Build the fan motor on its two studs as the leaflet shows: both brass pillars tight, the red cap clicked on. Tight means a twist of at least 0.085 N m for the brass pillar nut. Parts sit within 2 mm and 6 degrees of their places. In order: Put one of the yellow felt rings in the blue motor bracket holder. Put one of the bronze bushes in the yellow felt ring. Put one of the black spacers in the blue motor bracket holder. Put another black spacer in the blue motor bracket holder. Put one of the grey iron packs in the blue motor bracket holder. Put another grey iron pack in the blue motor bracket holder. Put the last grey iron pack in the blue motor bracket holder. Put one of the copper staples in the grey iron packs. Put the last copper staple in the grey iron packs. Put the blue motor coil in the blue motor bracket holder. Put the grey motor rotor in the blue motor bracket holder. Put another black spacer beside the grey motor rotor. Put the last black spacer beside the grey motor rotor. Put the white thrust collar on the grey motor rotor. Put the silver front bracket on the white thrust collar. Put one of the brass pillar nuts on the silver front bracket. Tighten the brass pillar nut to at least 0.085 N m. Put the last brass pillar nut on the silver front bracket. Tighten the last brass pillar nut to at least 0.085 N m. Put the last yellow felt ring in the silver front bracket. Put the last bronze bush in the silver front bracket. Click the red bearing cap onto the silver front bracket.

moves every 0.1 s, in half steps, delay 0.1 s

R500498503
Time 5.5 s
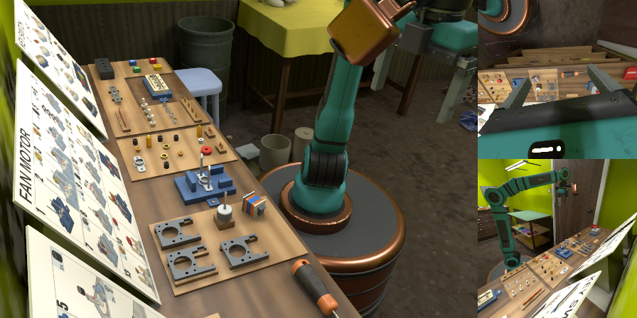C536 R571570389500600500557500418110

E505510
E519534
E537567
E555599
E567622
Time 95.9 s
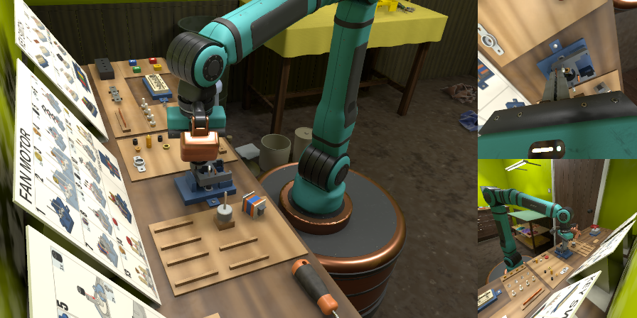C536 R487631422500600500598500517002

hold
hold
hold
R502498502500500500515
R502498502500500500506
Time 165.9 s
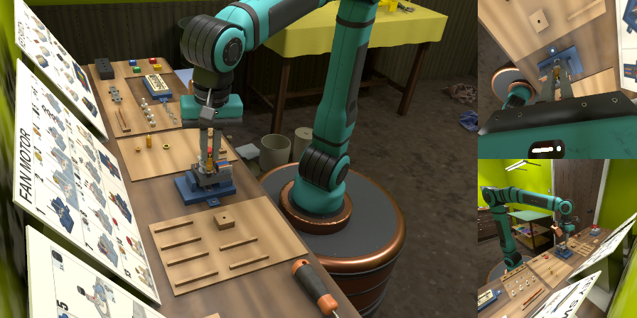C536 R495621416500600499401500489011

hold
hold
hold
R500498502500500500515
R500498502500500500506
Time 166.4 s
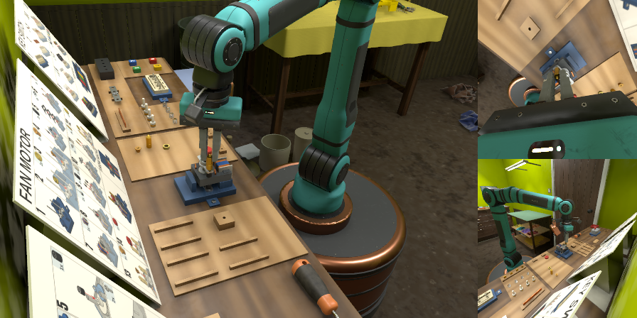C536 R495621416500600500400500506013

R500498502500492500500
R502498502500454500500
R502498502500412500500
R502498502500384500500
R502496502500376500500
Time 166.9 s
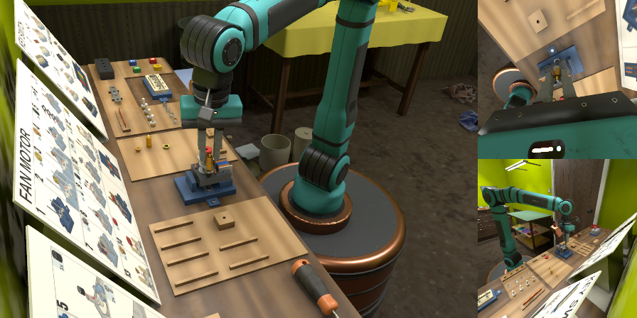C536 R494621416500600500404500472017

R501496503500374500500
R501498503499372502500
R500498503499372501500
R501498502500374500500
R501496502500374500500
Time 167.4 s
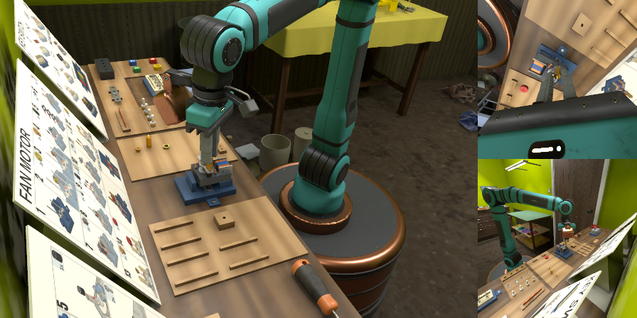C536 R494621417500600500472500404017

R500498502500374500500
R502498502498374500500
R502498502500374500500
R501498503500374500500
R502496501500372500500
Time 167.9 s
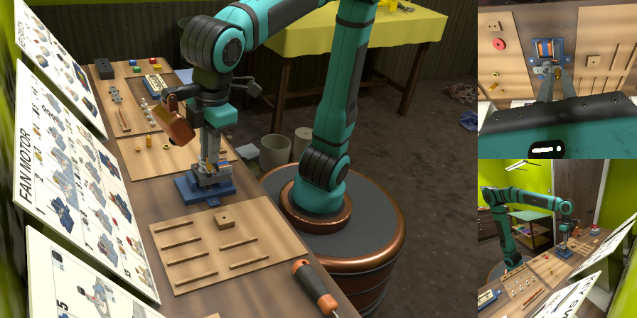C536 R494621417500600500566500425017

R501496501499372499500
R501496502498374501500
R501498502498374501500
R500498502500374500500
R500498502500374500500
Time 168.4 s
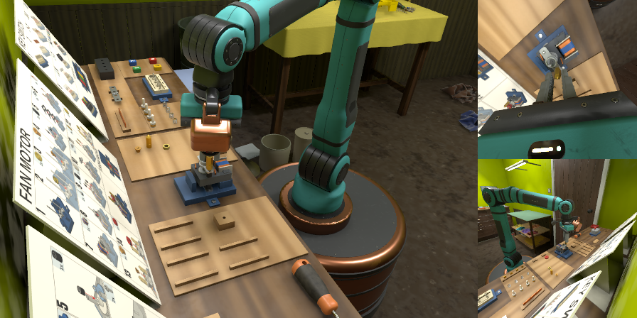C536 R494621416499600500599501516017

R499498502500374500500
R501498503500374500500
R502498501501372498500
R501498502502372499500
R501498502500374500500
